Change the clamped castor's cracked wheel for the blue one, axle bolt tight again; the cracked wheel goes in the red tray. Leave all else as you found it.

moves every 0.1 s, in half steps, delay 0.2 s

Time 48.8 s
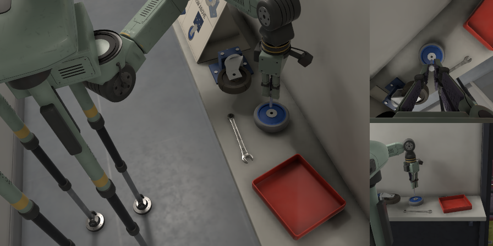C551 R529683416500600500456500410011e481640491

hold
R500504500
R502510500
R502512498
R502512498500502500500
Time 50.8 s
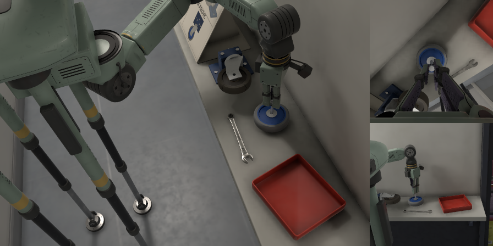C551 R530692416500600500456500410011e482645492

R500510502
R500510500
R500510500
R500512500
R500512500
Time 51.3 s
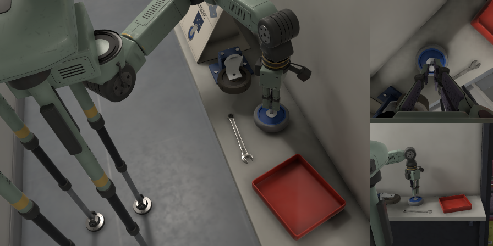C551 R530695416500600500456500410011e482646492

R500512500
R500510500
R500506500
R500500500
hold
hold
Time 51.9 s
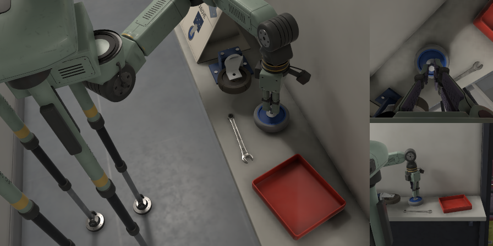C551 R530698416500600500456500410011e482647493

hold
hold
hold
R500500500500500500515
hold
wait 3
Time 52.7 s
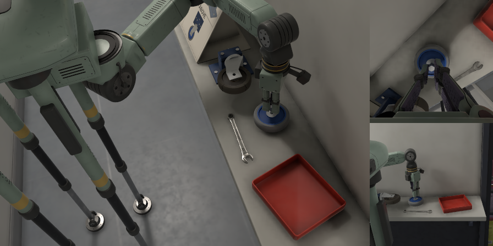C551 R530697416500600500456500410015e482647493

hold
R500496500
R500482502
R493470509500506500540
R481470524500522500540
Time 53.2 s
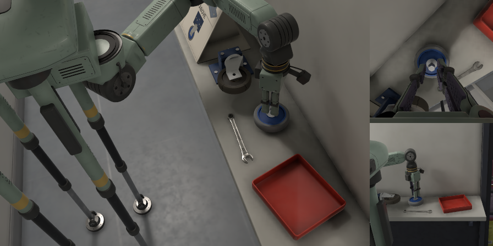C551 R530697416500600500456500410026e482647493

R469474536500534500540
R464480544500538500540
R464482544500538500540e451488534
R462484543500540500540e447482531
R462486541502540500540e452492530
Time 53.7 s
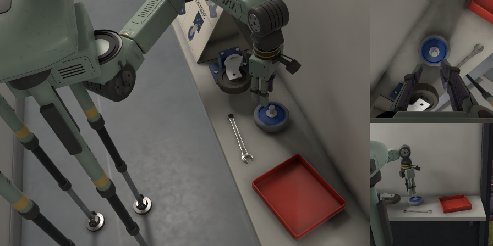C551 R524690423501600500439500421046e476646498

R464492542502540502540e452494528
R466498542500540502540e446490527
R464498542500538502538e448500527
R464500542500538502500e450512528
R464500544500538500500e444506525
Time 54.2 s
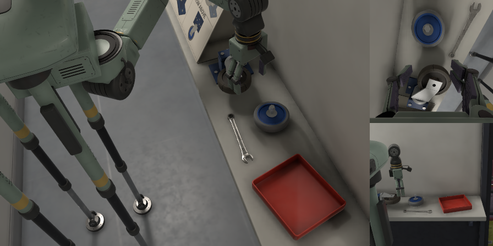C551 R515688434501600500414501449090e462644506

R468500540502532500500e443492521
R481500524502518500500e466490510
Re490494503
R500500500
hold
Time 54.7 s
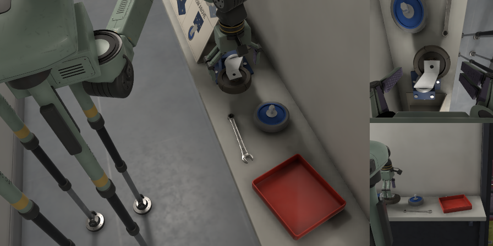C551 R506687444501600500403501475120e449644511

hold
R500518500
R500534500
R498542500
R500538500
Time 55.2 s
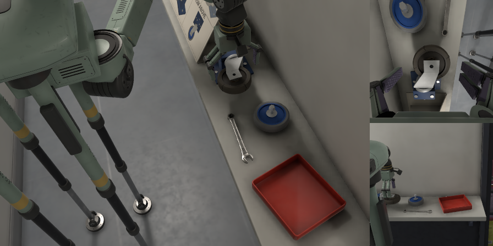C551 R506689444501600500403501475120e449644512

R500536500
R500532500
R500520500
hold
hold
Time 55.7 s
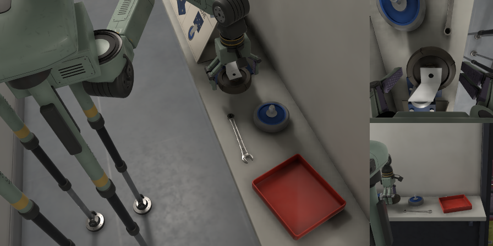C551 R506698444500600500403500475120e449649513

R500500500500500502468
hold
hold
hold
hold
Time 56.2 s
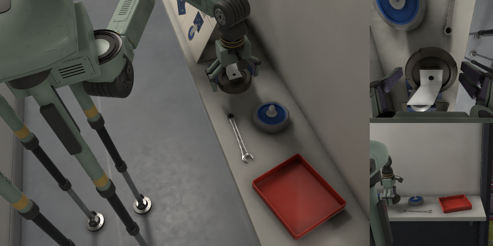C551 R506700444500600500403500475118e449649513

hold
hold
hold
hold
hold
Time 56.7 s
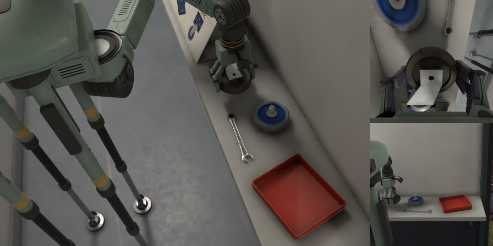C551 R506700444500600500403500475099e449649513

R504498482
R509498461
R516498440
R520496426
R524488412
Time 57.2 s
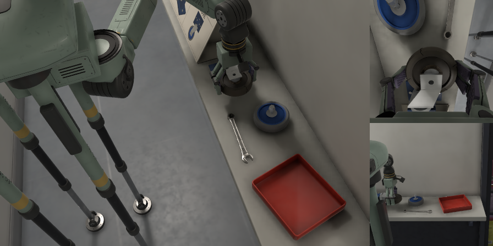C551 R507699441500600500403500475098e453648511

R529480407498502498500
R534470400498508498500
R538468394498516500500
R541476387498530500500
R542490385498542498500
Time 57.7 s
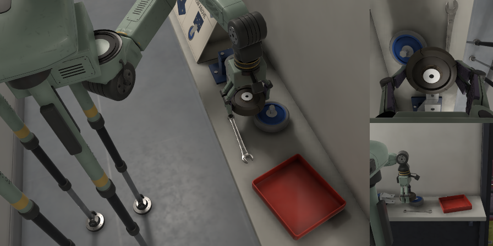C551 R514696418500600500403500477098e473642498

R544498381500550498500
R544500383500550498500
R544500381498552500500
R544502383498550498500
R543514387498540498500
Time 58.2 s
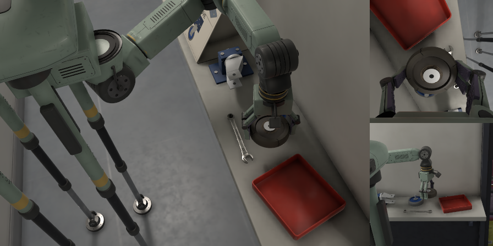C551 R525693388499600501401499513098e496640472

R541526392498528498500
R534534412498516498500
R525532437
R514518468
hold
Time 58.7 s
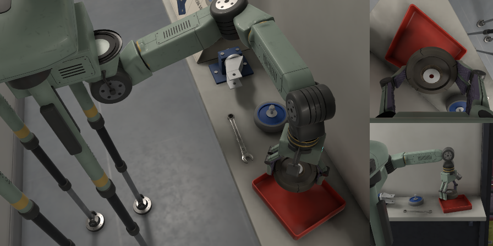C551 R535697361499600500409499542098e507645445

R502500502
R500500502
R500502500
R496512499
R494526499
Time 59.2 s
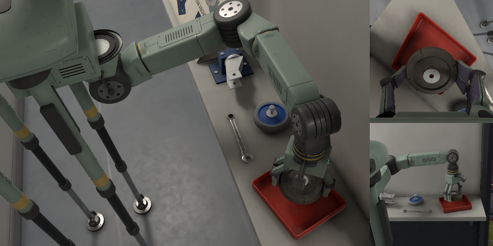C551 R537700355500600500410500543098e508646441

R494540499
R498546500
R500538502
R500526502
R500510500
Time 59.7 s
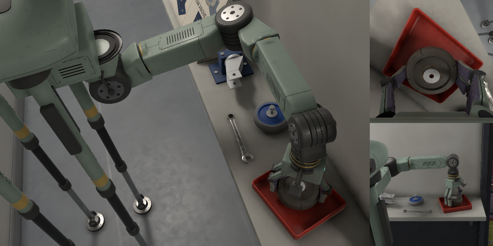C551 R536708355500600500410500543098e509649441

R500504500500500500510
hold
hold
hold
hold
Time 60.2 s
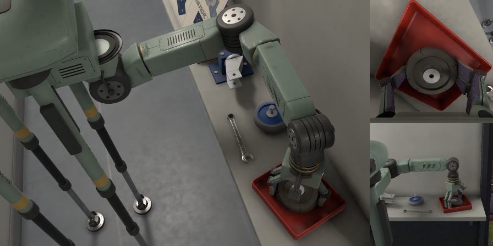C551 R536711355500600500410500543102e510651442

hold
R500480500
R500458502
R499428508500498500500
R497410522500494500460
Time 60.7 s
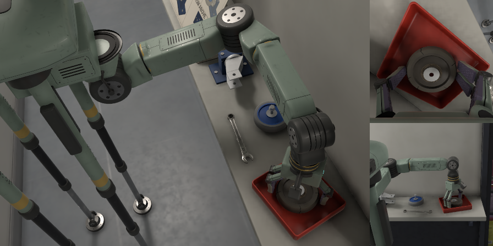C551 R536709355500600500410500543109e509651442

R495426554500486500460
R492452588500478500460
R489482614500474502460
R487496625502470502460
R487500629502468502460e453504611
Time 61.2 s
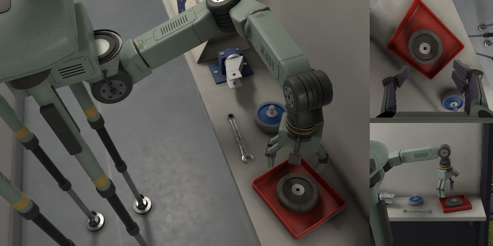C551 R535692366501600499406501534094e505642451

R487500629502468502460
R486502631500468502460
R487502627500470502468
R488502605502476500500
R491502584502482500500
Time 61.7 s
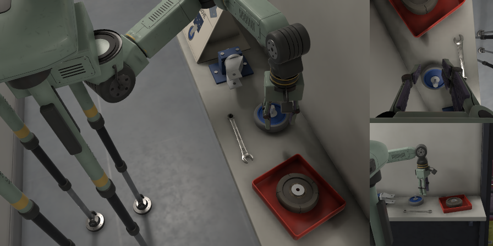C551 R531692402500600499400500505044e491642480

R496502544502490502500
hold
hold
hold
R500512500
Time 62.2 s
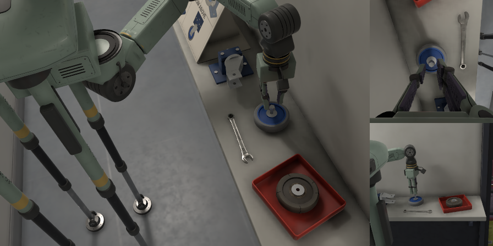C551 R530692416500600500400500493026e481642492

R500526500
R500530498
R500524500
R500514500500500498500
hold
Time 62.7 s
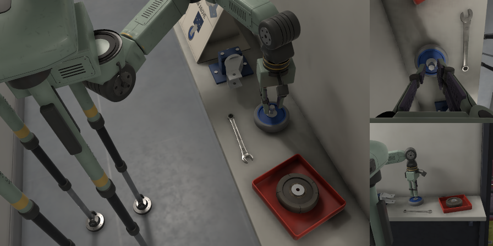C551 R530696416499600500400499493026e482644492

hold
R500500500500500500480
hold
hold
hold
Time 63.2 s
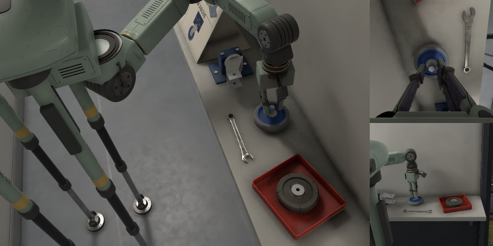C551 R530698416500600500400500493025e482645492

hold
hold
hold
hold
hold
